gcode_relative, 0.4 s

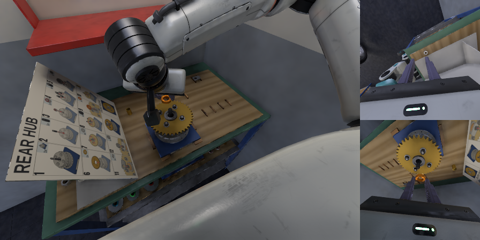R 461 -122 209, 52 -28 -80, 48 88 1, 33. L 376 332 224, -3 -10 -99, 97 -25 0, 36. Base. Head -24 52. Camera 139 -30 501, 57 -25 -79, -40 -92 0

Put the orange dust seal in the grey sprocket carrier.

T1 G91 G1 X-15.7 Y-3.8 Z-20.0 A0.0 B0.1 C-0.9 S0.0
